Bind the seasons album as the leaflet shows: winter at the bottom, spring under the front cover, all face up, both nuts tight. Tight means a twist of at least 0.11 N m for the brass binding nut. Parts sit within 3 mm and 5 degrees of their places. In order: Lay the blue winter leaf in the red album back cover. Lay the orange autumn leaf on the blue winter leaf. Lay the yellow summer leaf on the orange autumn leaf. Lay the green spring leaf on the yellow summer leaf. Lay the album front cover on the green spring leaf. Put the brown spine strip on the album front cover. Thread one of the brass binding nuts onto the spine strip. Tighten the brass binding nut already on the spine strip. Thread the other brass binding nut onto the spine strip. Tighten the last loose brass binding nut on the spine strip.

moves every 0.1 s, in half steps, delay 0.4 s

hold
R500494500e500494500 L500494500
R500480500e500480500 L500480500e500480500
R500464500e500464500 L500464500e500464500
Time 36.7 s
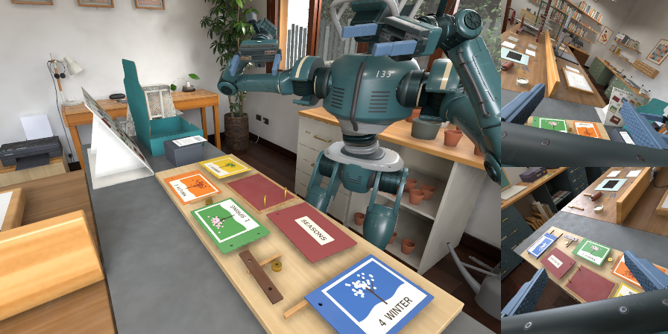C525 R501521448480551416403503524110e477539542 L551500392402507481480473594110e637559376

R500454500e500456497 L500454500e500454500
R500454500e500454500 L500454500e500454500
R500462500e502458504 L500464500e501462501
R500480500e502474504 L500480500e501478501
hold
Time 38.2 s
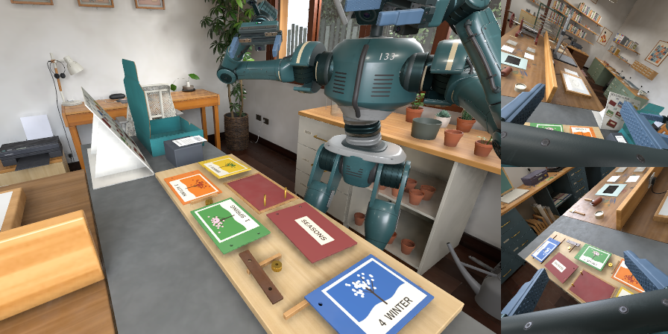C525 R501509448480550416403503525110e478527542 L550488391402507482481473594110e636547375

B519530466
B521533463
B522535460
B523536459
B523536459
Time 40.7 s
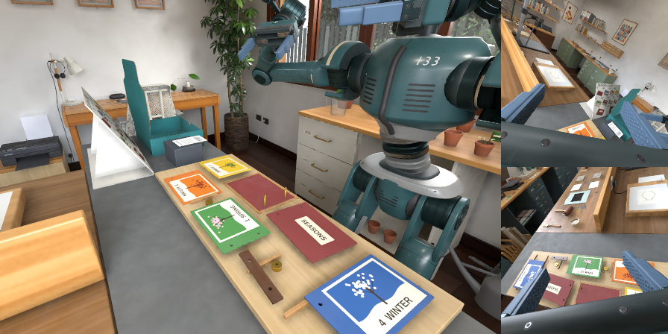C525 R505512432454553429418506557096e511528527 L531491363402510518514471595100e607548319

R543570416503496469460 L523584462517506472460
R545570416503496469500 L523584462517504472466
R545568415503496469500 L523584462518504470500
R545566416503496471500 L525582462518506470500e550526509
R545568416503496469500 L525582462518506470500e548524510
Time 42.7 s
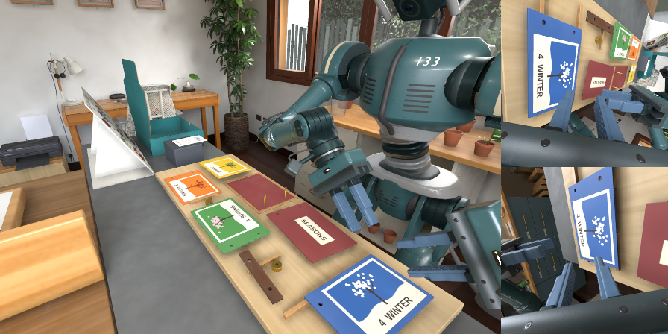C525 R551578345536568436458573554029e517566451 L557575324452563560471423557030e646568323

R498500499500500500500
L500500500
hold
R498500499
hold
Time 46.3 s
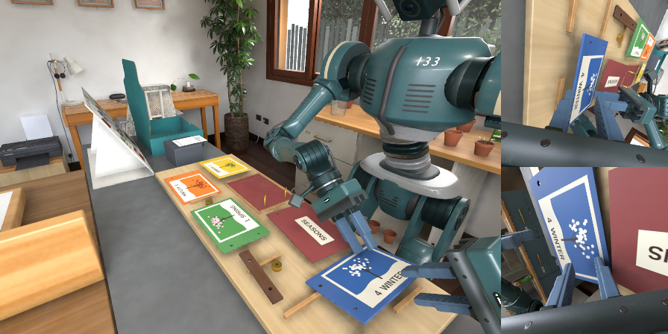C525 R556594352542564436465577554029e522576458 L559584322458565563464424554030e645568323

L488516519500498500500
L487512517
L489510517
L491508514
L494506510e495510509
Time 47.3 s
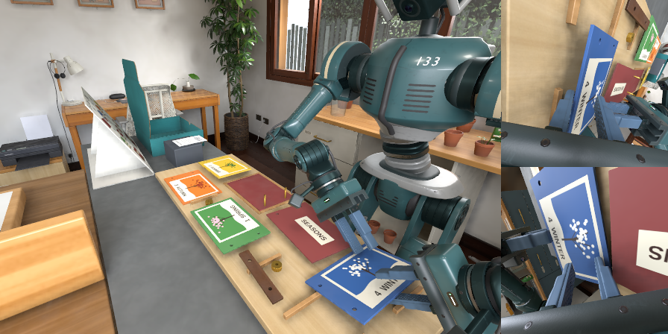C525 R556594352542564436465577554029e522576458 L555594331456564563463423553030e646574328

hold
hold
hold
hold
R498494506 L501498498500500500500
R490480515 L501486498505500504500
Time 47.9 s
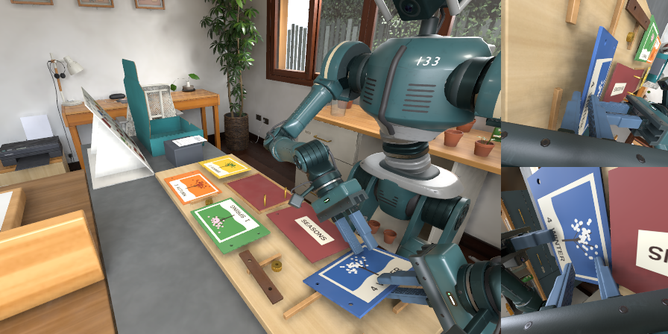C525 R556594352542564436465577554029e522576458 L555594331456564563463423552011e646574328

R478460530 L501468498510500508500
R468440544501502498500 L500446500515500510500
R462436550500508494500 L497434501516498508500
R456442547502516490500 L493430506511496504500
R453450544504524484500 L481436516508490497500
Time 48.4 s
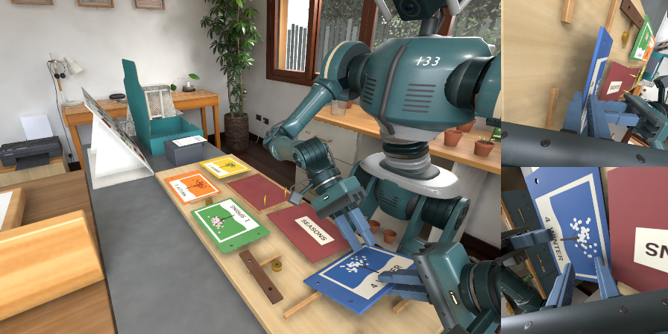C525 R554591354542564436465577554029e520575461 L555591331454559566466420549007e646574328

R453454540503528480500 L466458528510482491500
R450456541504532478500 L457474535514476486500e481510505
R448456540504532478500 L452478537515472484500e477512509
R448456540503532480500 L451480539515472484500
R448456540503530480500 L450482541515472484500
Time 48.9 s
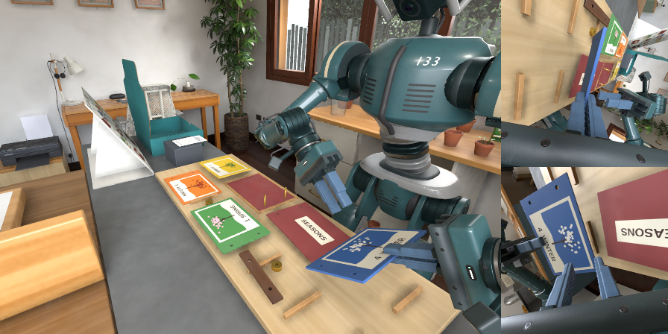C525 R544577365539562432476578558029e515571470 L553576332449550570468413538003e644572326

R448458540503530480500 L451482539515470484500
R448456540504532478500 L450482536515470484500
R448456542504532478500 L451482539515472484500
R448458542503532480500 L452482537515472484500
R448456542503532480500 L451482539515470484500
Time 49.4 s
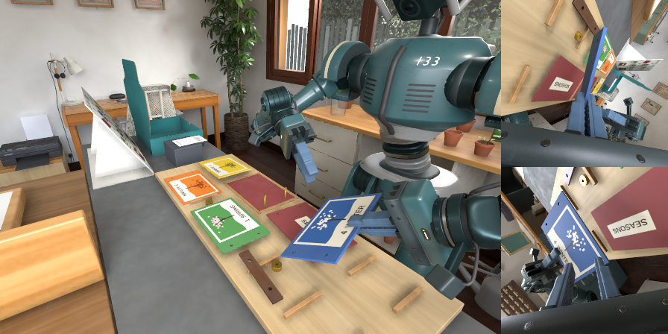C525 R529564377529558424513577563029e511568485 L539569343439550561447416515003e637574328

R446456541504532478500 L452482537515470484500e452504514
R448458540504530478500 L452482537515472484500
R448458540503530480500 L452484537515472484500
R462464526504526484500 L452484537515472484500
R482472502502520488500 L453482538515470484500
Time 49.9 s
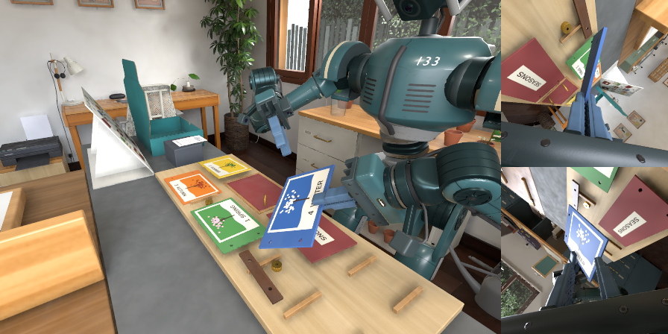C525 R515552388516557419545569557029e509563494 L525565353431552551435425488003e626575329

R503484480503512493500 L461486530511474487500
R516494470501506496500 L472490522510482491500
R517498472 L484494513506490496500
R510500485 L493496506503496499500
L497498501
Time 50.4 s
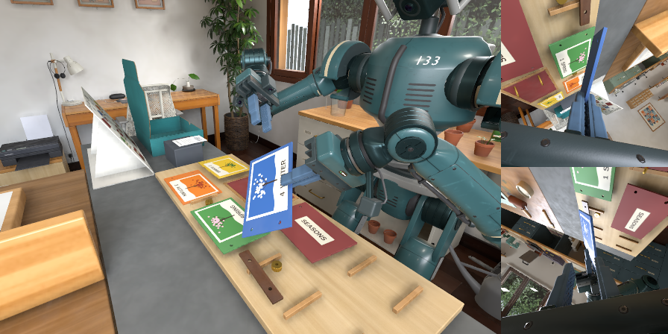C525 R506543394506558418567558546029e507558495 L512560363428557539431439461003e611573334

hold
hold
hold
R502506494
R503514486498498499500
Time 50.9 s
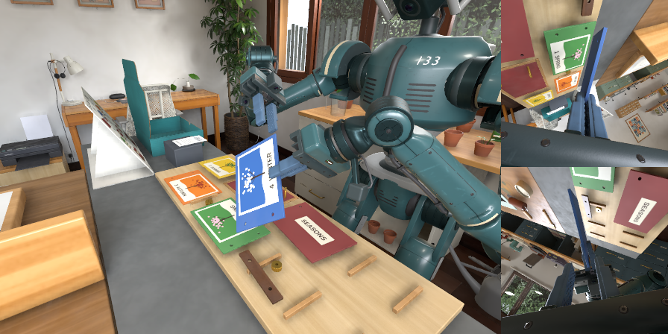C525 R508543389505558419568557545029e506558491 L509559366427558536432442455003e608573335

R502520477
R502524473
R503524471
R504520472
R502514479
R501510485
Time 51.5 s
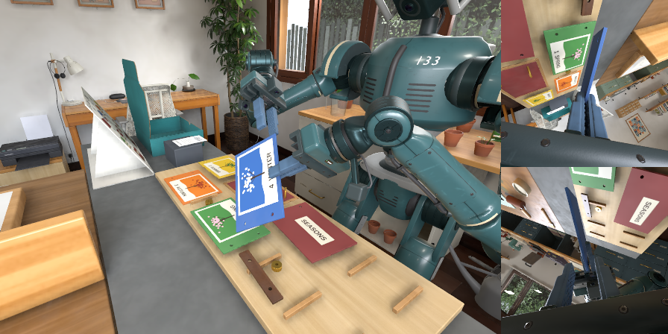C525 R509546386506557418568558545029e507561489 L509559366427558537432442455003e608573335

L500500500
R499502497
hold
hold
R500500500498500499470
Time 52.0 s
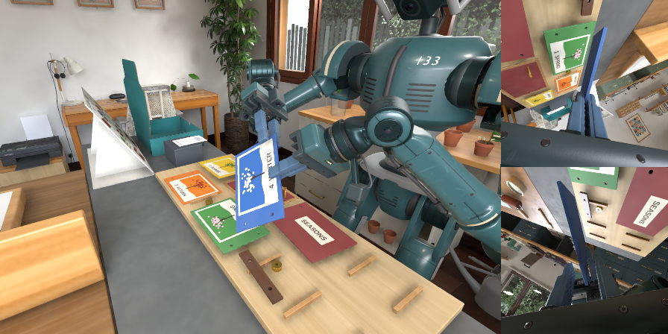C525 R509550380506557418568558545029e508562485 L509559366427558537432442455003e608573335

hold
hold
hold
hold
hold
hold
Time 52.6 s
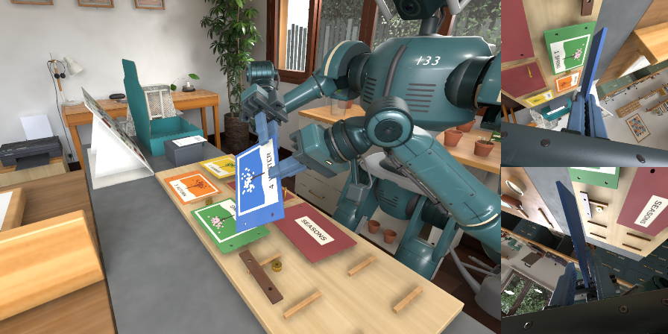C525 R509550380506556418568558545015e508563485 L509559366427558537432442455003e608573335

hold
R502500501 L500500500500500500527
hold
hold
hold
hold
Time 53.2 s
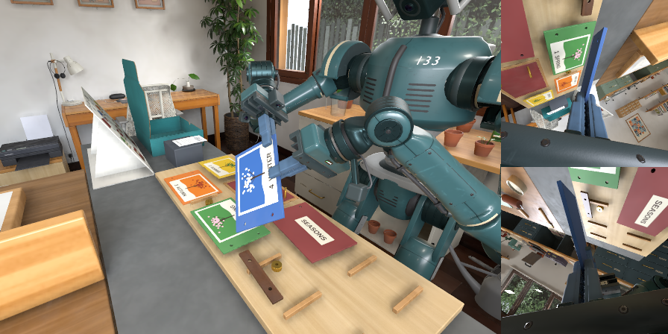C525 R509550380506556418568558545003e508563485 L509559366427558537432442455003e608573335

hold
L508494497
L519486490
R500498500 L535478475
L552474458
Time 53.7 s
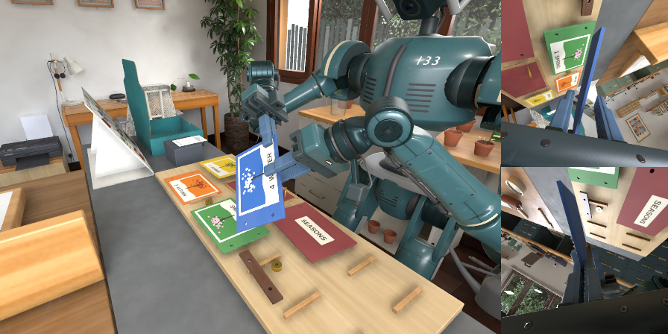C525 R509550380506557418568558545003e508563485 L509559366427558537432442455030e608573335

R499502508499496502500 L557478445
R496510522495492507500 L554490442497504501500
R492520542489484511500 L544502459492512503500
R492528561484478515500 L533508491487520506500
R489532573480474518500 L526512516484526509500
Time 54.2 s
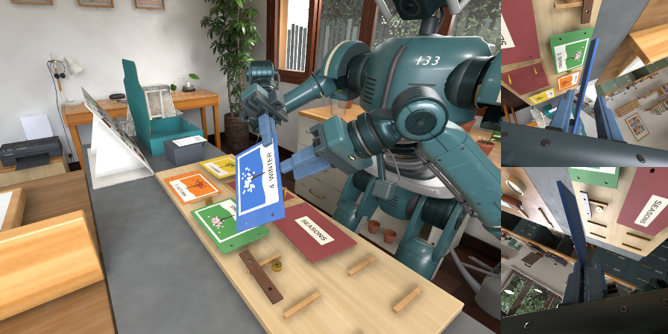C525 R509550380506557418568558545003e508563485 L518554359427558536432442455030e613572331

R490536577480472520500 L522512528481528510500
R490536576480472520500 L520514531480530512500
R490536576480474520500 L519514533480532512500
R490536576481474523500e550514560 L521514534479530511500
R490536576481472523500e549518545 L521514534479530511500
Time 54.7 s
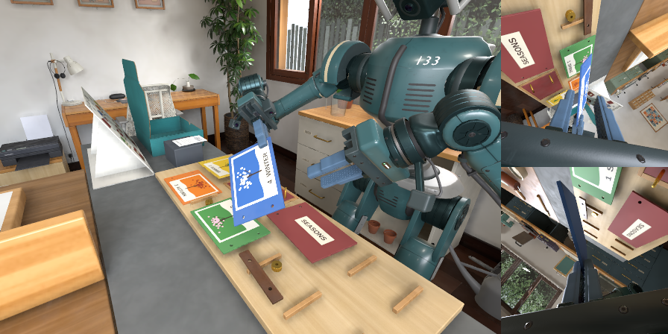C525 R507558397516546413549573547003e516567508 L528555355430558542430433475030e625571327

R490536577480472520500 L521514534480530512500
R490536577480472520500 L520514531480530512500
R492538578481472521500 L520514531480530512500
R492536576481472521500 L520514531481530510500e499506504
R492538576480472520500 L522514532481530510500
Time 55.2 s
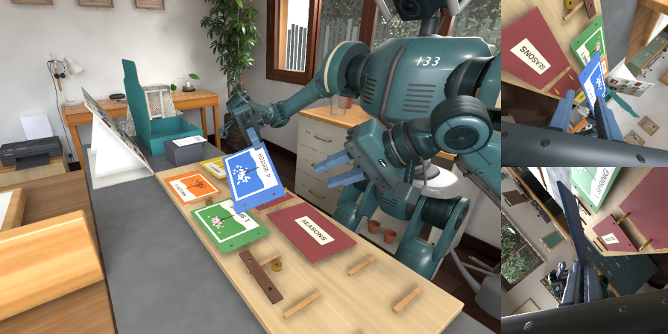C525 R505566415529535411525587542003e527570522 L533559363436559549434425505030e627572327

R492538576480472520500 L522514532481530510500
R493534568482474519500 L518512526484526509500
R495526552488480515500 L512508520488520508500
R497516531492488510500 L506504511493512506500
R499510515 L505502504497504501500
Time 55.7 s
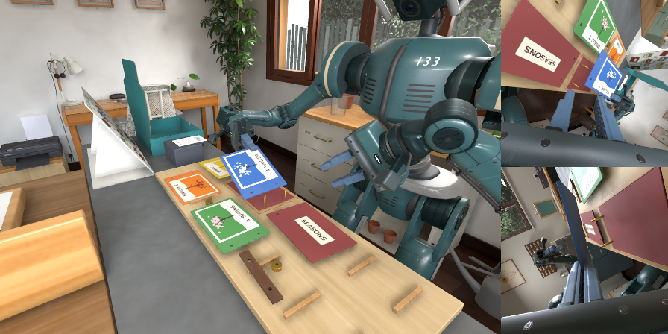C525 R502575436545525414500596528003e535572527 L539562372444562555448422535030e628573328

R500504504499496502500
L500500500
hold
hold
R506500496
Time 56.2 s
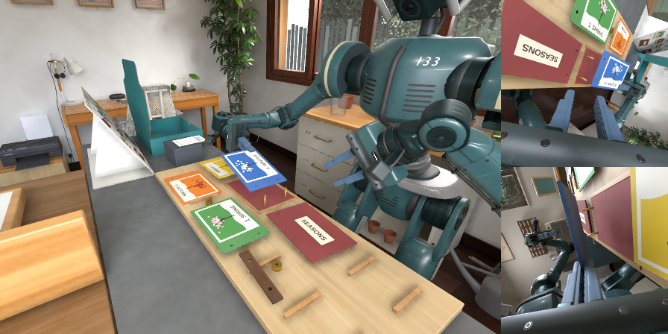C525 R501580446554522419488597518003e536573527 L541564376448564557457423547030e628573327

R511500489501500498500
R515502482501498496500
R519504479
R515506482503498499500
R511508487
R505510493
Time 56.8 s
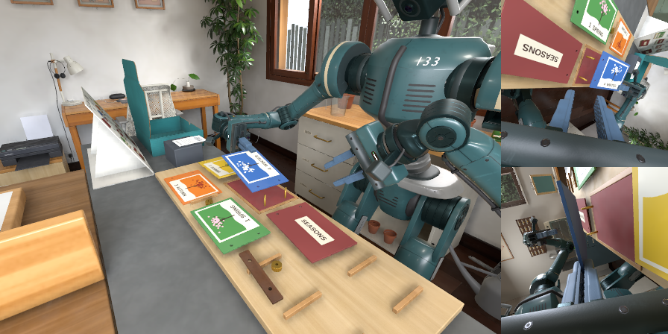C525 R502580445554522419488597519003e536573527 L541564376448564557457423547030e628573327

R503514499
R500516500
R500516500
R500514500e504510491
R500510500
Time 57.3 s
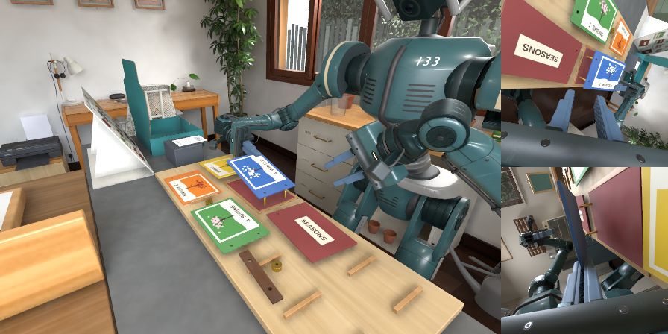C525 R505583441555523420489597520003e537575526 L541564376448564557457423547030e628573327

hold
hold
R500500500
hold
R500500500500500500527
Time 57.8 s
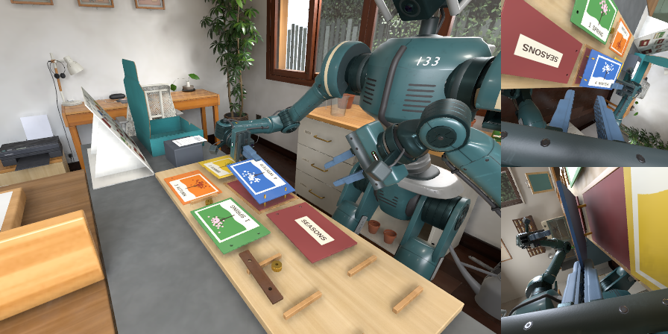C525 R505586441555523420489597520003e538576525 L541564376448564557457423547030e628573327

hold
hold
hold
hold
hold
hold
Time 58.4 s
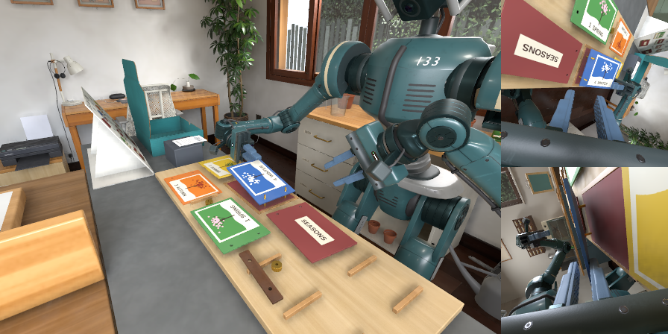C525 R505586441555523420489597520025e538576525 L541564376448564557457423547030e628573327

R500504500505500504500
R500508500512500509500
R500514500520500514500
R499520502527500519500
R497522501530500522500
R497520503532500523500
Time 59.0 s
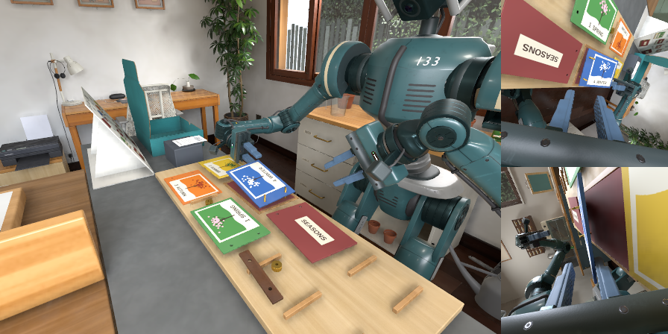C525 R505586441555525420488597522030e538576525 L541564376448564557457423547030e628573327

R496518505529500520500
R495516507524500516500
R491508512515500510500
R489500517509500505500
R485496522
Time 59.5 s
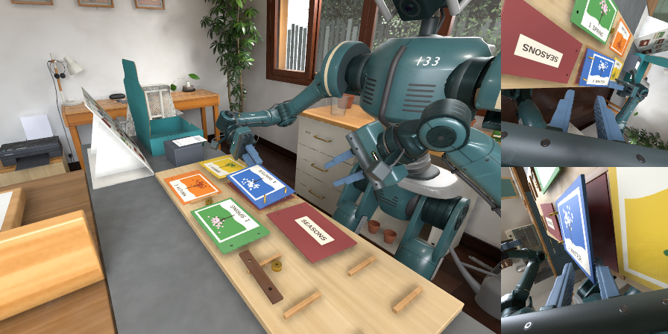C525 R505591442549552430472586544030e534570529 L541564376448564557457423547030e628573327

R484490524
R488470521
R492452514
R495448507
R499458502
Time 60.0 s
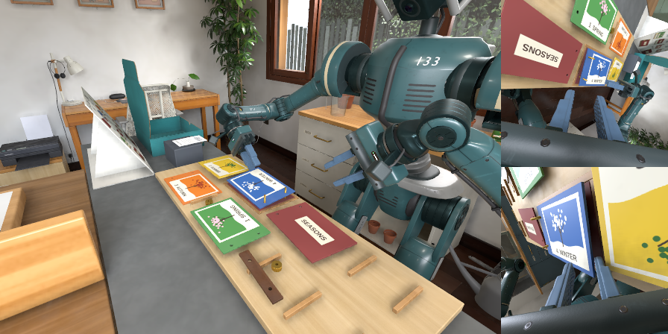C525 R502593446544564438465577554030e531564532 L541564376448564557457423547030e628573327

R500474500e496498499
R500488500
hold
hold
hold
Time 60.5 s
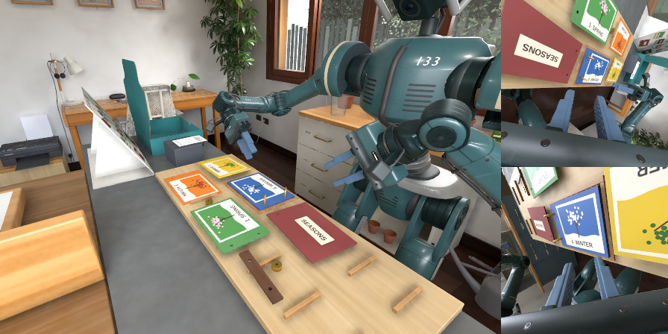C525 R500582449544565438465576554030e529560533 L541564376448564557457423547030e628573327

B500499500
B500495500
B500491500
B500486500
B500481500
B500477500
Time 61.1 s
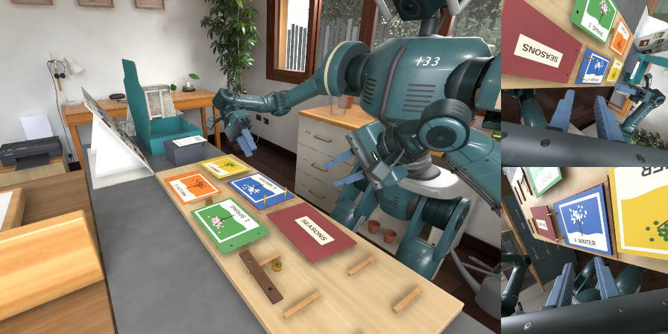C525 R500581449544564438465577554030e529560533 L541564376448564557457423547030e628573328

B500473500
B500470500
B500467500
B500465500
B500463501
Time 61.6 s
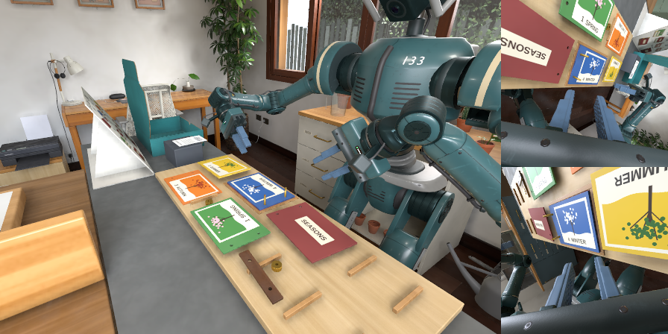C525 R494581458544564438465577554030e523560542 L535564385448564557457423547030e622573337

B500462501
B500462500
B500463500
B500464500
B500465500
